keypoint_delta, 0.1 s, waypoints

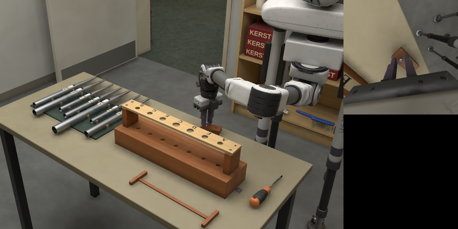R 155 893 1449, -1 100 0, 81 0 58, 22. Base. Camera 933, 1 51 86, 100 -1 0

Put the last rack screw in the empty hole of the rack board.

R500501500 B501500500
